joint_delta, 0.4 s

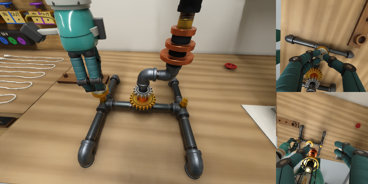R joints 110 64 -78 87 -69 100 -40, 477 -219 373, 0 0 -100, -5 -100 0, 66, tips 0 -42 146, 12 41 147, -12 41 147. L joints 101 34 -99 98 96 -65 -107, 410 17 106, 0 0 -100, 99 -14 0, 6, tips 0 11 143, 12 -12 145, -12 -11 145. Torso joints 488. Base. Head -16 44. Camera 187 -23 270, 69 -20 -69, -28 -96 0

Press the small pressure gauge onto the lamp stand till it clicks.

R500499500496499500497501t500500500i500500500m500501500 L485490494488486508500508t500505502i500497502m500496502 B500500500 E500500
